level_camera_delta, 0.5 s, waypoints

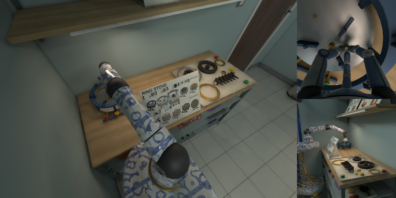R -278 750 652, -3 100 6, 80 -1 60, 9, tips 0 -14 147, 11 6 147, -8 7 146. Base. Camera 1599, 0 79 61, 100 0 0

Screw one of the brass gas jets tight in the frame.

R499504500495626508501t500501499i499500500m494497502 B500500500
